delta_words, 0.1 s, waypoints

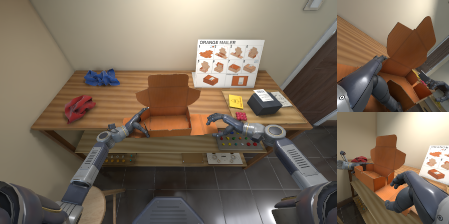R 212 546 348, -69 72 3, -38 -41 83, 44, tips 15 16 124, 21 75 126, 4 75 125, -12 100 121, -27 77 109. L -87 569 405, 99 15 1, -1 11 -99, 96, tips 15 36 106, 21 -130 107, 4 -130 108, -13 -131 104, -29 -119 90. Base. Head 0 50. Camera 1411, 0 77 64, 100 0 0

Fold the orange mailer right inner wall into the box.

R right 10 down 50 near 40 tipaway 21 ccw 10 close 8t500505499i500497499m500498499r500499501l500499500 L right 2 down 10 tipnear 2 ccw 1 tipright 4t501499501i501501500m500500500r500501500l500500499 B500500500 E499500
